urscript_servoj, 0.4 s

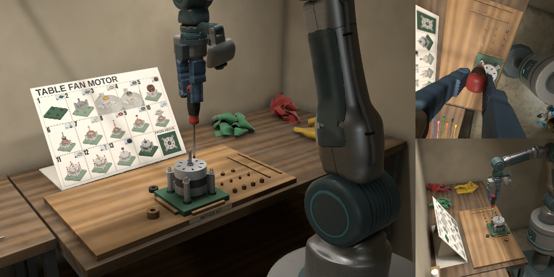R joints -3 9 95 0 76 -89, 506 22 273, 1 0 -100, -100 -3 -1, 31. Torso joints 52. Base. Camera -441 611 579, 78 -51 -35, -56 -83 -2
servoj([-0.0454, 0.1504, 1.6630, 0.0027, 1.3203, -1.5578])
rq_move(167)
set_torso([0.052])
set_base([0.000, 0.000, 0.0000])

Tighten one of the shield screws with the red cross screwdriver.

servoj([-0.0677, 0.1636, 1.6572, 0.0149, 1.3004, -0.5435])
rq_move(192)
